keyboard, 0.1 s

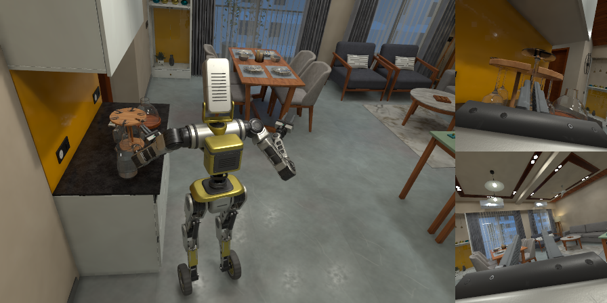R 486 862 1721, 45 -40 80, 87 0 -50, 42. L -476 1013 1689, -75 -41 53, 58 0 81, 7. Base. Camera 1211, 5 57 82, 100 -9 0

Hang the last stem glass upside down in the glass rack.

L> a5 w4 x6
